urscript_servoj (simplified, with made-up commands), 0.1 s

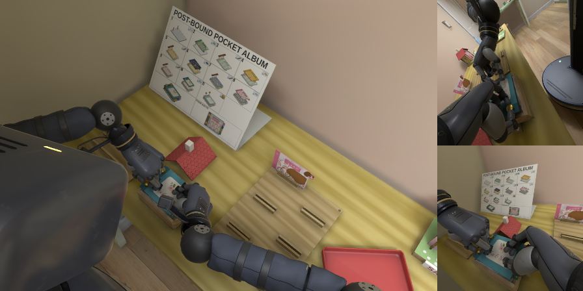R joints 47 24 -97 114 -9 -60 133, 405 103 89, 8 70 -71, 100 -9 1, 8, tips 15 35 124, 23 58 126, 6 59 125, -10 40 66, -21 39 60. L joints 31 52 -48 103 89 -69 -64, 415 195 69, 0 1 -100, 10 99 1, 3, tips 18 -34 106, 18 -60 108, 7 -44 63, -10 -42 56, -22 -41 51. Torso joints 767. Base. Camera 61 -177 896, 54 26 -80, 45 -89 2
right: servoj([0.8261, 0.4230, -1.6936, 1.9894, -0.1575, -1.0508, 2.3134])
right: rq_move(233)
right: set_thumb([0.015, 0.035, 0.124])
right: set_index([0.023, 0.058, 0.126])
right: set_middle([0.006, 0.059, 0.125])
right: set_ring([-0.010, 0.040, 0.066])
right: set_little([-0.021, 0.039, 0.060])
left: servoj([0.5339, 0.9117, -0.8454, 1.8028, 1.5470, -1.2038, -1.1125])
left: rq_move(246)
left: set_thumb([0.018, -0.034, 0.106])
left: set_index([0.018, -0.060, 0.108])
left: set_middle([0.007, -0.044, 0.063])
left: set_ring([-0.010, -0.042, 0.056])
left: set_little([-0.022, -0.041, 0.051])
set_torso([0.767])
set_base([0.000, 0.000, 0.0000])

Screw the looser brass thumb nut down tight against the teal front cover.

right: servoj([0.8245, 0.4216, -1.6952, 1.9813, -0.1502, -1.0468, 2.3139])
right: rq_move(229)
right: set_index([0.023, 0.058, 0.125])
right: set_middle([0.006, 0.062, 0.127])
right: set_ring([-0.010, 0.040, 0.067])
left: servoj([0.6671, 0.7959, -0.9270, 1.6504, 1.6199, -1.4887, -1.5053])
left: rq_move(255)
left: set_thumb([0.020, -0.054, 0.094])
left: set_index([0.023, -0.039, 0.094])
left: set_ring([-0.010, -0.043, 0.056])
set_base([0.000, 0.000, 0.0004])
